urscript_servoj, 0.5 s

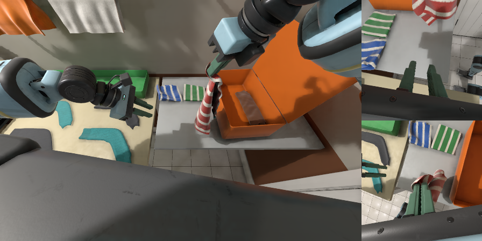R joints 114 24 -59 110 84 -97 45, 474 -29 1107, 27 34 -90, 63 -77 -11, 2. L joints 118 70 -100 131 88 -41 -24, 433 173 941, 27 -61 -75, -96 -17 -21, 23. Torso joints 409. Base. Head 9 57. Camera 181 11 1301, 53 9 -84, 16 -99 0
servoj([1.9867, 0.4227, -1.0310, 1.9226, 1.4656, -1.6977, 0.7897]) # right
rq_move(250) # right
servoj([2.0527, 1.2144, -1.7537, 2.2880, 1.5418, -0.7199, -0.4246]) # left
rq_move(201) # left
set_torso([0.409])
set_base([0.000, 0.000, 0.0000])
set_head([0.1603, 0.9988])

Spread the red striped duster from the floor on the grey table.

servoj([2.0114, 0.4141, -1.0370, 1.9066, 1.4720, -1.7101, 0.5620]) # right
rq_move(255) # right
servoj([2.0283, 1.2324, -1.7487, 2.2745, 1.5930, -0.6718, -0.4989]) # left
rq_move(195) # left
set_head([0.1596, 0.9976])
